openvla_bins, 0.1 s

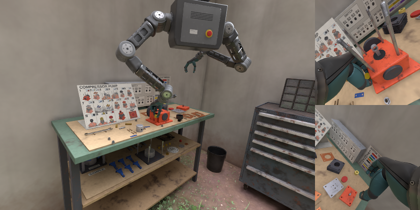R 313 -325 1482, -7 97 23, -88 -17 45, 60, tips 15 9 124, 21 84 126, 4 85 125, -12 85 122. L -9 77 1134, -7 97 23, 68 22 -70, 7, tips 14 -32 124, 16 -62 125, 6 -45 62, -10 -43 55. Base. Camera 425, 6 -97 -24

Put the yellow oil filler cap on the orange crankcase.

128 128 128 128 128 128 159 128 128 128 128 128 128 128 128 128 128 128 128 128 130 128 128 128 128 0 128 128 128 128 128 128 128 128 128 128 128 128 128 128 128
